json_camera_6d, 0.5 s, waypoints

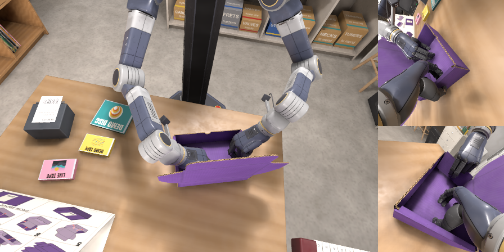R 13 135 732, -5 51 86, 99 -9 11, 41, tips 16 18 124, 24 75 125, 6 72 124, -10 42 60, -21 40 54. L 191 99 735, 9 71 69, 99 -13 0, 21, tips 16 -34 123, 23 -71 125, 6 -70 125, -10 -42 59, -21 -41 54. Base. Camera 1475, 5 -50 -86
{"right": {"position": [0.013, 0.135, 0.732], "rotation": [-0.132, -0.858, 0.497, 0.990, -0.086, 0.114], "gripper": 0.041, "thumb": [0.016, 0.018, 0.124], "index": [0.024, 0.075, 0.125], "middle": [0.006, 0.072, 0.124], "ring": [-0.010, 0.042, 0.060], "little": [-0.021, 0.040, 0.054]}, "left": {"position": [0.191, 0.099, 0.735], "rotation": [-0.096, -0.688, 0.719, 0.991, -0.133, 0.004], "gripper": 0.021, "thumb": [0.016, -0.034, 0.123], "index": [0.023, -0.071, 0.125], "middle": [0.006, -0.070, 0.125], "ring": [-0.010, -0.042, 0.059], "little": [-0.021, -0.041, 0.054]}, "base": [0.000, 0.000, 0.000]}

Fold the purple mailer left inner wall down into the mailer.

{"right": {"position": [0.011, 0.143, 0.747], "rotation": [-0.131, -0.860, 0.493, 0.990, -0.087, 0.112], "gripper": 0.026, "thumb": [0.015, 0.025, 0.124], "index": [0.023, 0.071, 0.125], "middle": [0.006, 0.072, 0.124], "ring": [-0.010, 0.043, 0.057], "little": [-0.021, 0.041, 0.052]}, "left": {"position": [0.195, 0.098, 0.731], "rotation": [-0.152, -0.687, 0.711, 0.985, -0.043, 0.170], "gripper": 0.001, "thumb": [0.017, -0.052, 0.117], "index": [0.022, -0.060, 0.123], "middle": [0.006, -0.055, 0.121], "ring": [-0.010, -0.042, 0.058], "little": [-0.021, -0.041, 0.054]}, "base": [0.000, 0.000, 0.000]}
